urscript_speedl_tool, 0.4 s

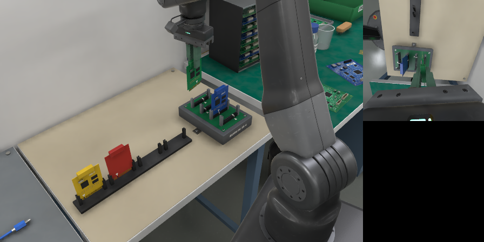R 15 517 898, 0 100 0, -79 0 62, 11. Camera 733, -3 64 77, 100 5 0

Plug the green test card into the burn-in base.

speedl(in_tool([-0.080, 0.010, 0.076, -0.01, 0.00, 0.36]), a=5)
rq_move(255)
